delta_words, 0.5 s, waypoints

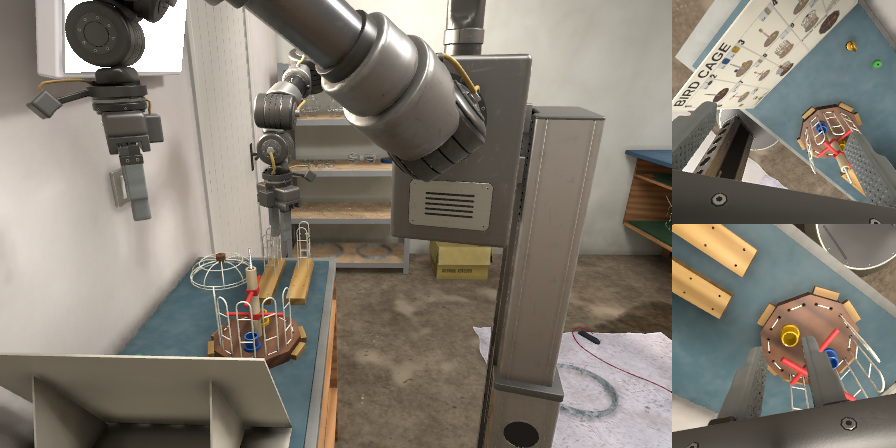R -138 370 958, 0 100 -1, 70 -1 -71, 32. L -280 166 569, 0 100 0, -48 0 88, 110. Base. Camera 1451, 0 34 94, 100 1 0

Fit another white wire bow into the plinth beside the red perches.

R left 58 down 23 away 176 cw 35 L right 0 B500500500
